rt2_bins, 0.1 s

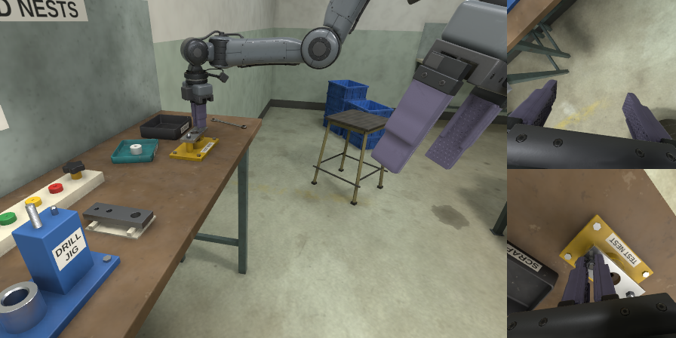R 391 -566 73, 0 0 -100, -19 98 0, 12. L 426 128 250, 21 -22 -95, -98 -2 -22, 94. Camera 703 264 364, -47 -76 -46, -86 52 2

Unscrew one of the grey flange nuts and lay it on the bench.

0 128 128 128 128 128 171 255 128 128 128 128 128 128 0
